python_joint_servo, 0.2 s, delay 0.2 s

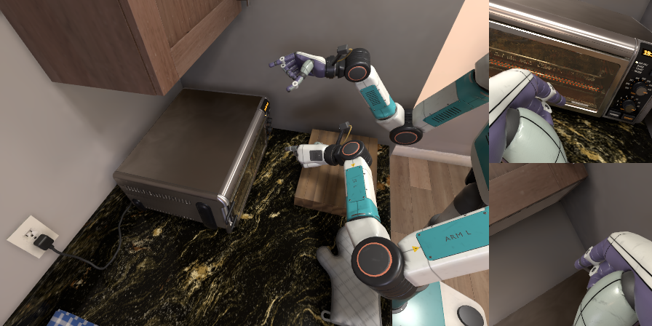R joints 23 10 -5 124 5 -62 78, 595 -150 370, 72 62 -32, 69 -69 21, 65, tips 15 -10 122, 16 103 119, 6 36 87, -9 31 79, -18 32 71. L joints 49 24 -83 108 -6 -64 139, 502 -108 126, 33 -73 -60, -91 -41 0, 65, tips 15 10 122, 16 -104 118, 6 -36 87, -9 -31 78, -18 -32 70. Torso joints 571. Camera 422 559 792, 29 -61 -74, -94 -33 -9
right.servo_j([0.393, 0.182, -0.095, 2.158, 0.093, -1.075, 1.355])
right.gripper.move(0.065)
right.move_thumb(0.015, -0.010, 0.122)
right.move_index(0.016, 0.103, 0.119)
right.move_middle(0.006, 0.036, 0.087)
right.move_ring(-0.009, 0.031, 0.079)
right.move_little(-0.018, 0.032, 0.071)
left.servo_j([0.852, 0.414, -1.456, 1.879, -0.113, -1.113, 2.423])
left.gripper.move(0.065)
left.move_thumb(0.015, 0.010, 0.122)
left.move_index(0.016, -0.104, 0.118)
left.move_middle(0.006, -0.036, 0.087)
left.move_ring(-0.009, -0.031, 0.078)
left.move_little(-0.018, -0.032, 0.070)
torso.move(0.571)

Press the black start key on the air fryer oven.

right.servo_j([0.394, 0.181, -0.096, 2.158, 0.092, -1.076, 1.355])
right.move_middle(0.007, 0.036, 0.087)
right.move_ring(-0.009, 0.031, 0.078)
left.servo_j([0.849, 0.429, -1.452, 1.894, -0.111, -1.111, 2.419])
left.move_index(0.016, -0.103, 0.118)
left.move_middle(0.007, -0.036, 0.087)
